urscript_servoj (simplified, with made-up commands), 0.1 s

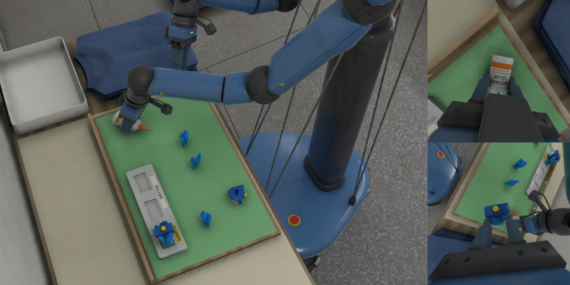R joints 2 -15 133 26 -97 52, 394 -129 157, 33 43 -84, 62 57 53, 33. L joints -30 27 65 5 -77 -18, 566 -88 39, 19 -20 -96, -74 -67 0, 41. Torso joints 725. Base. Camera 731 958 1403, -22 -53 -82, -92 39 -1
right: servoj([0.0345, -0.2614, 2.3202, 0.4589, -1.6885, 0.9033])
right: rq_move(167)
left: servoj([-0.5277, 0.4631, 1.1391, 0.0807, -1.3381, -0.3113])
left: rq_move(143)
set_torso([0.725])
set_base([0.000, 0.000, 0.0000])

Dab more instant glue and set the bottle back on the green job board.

right: servoj([0.0321, -0.2636, 2.3238, 0.4576, -1.6880, 0.9054])
right: rq_move(254)
left: servoj([-0.5211, 0.3492, 1.3812, 0.0473, -1.3385, -0.2293])
left: rq_move(157)
set_base([0.000, 0.000, -0.0003])
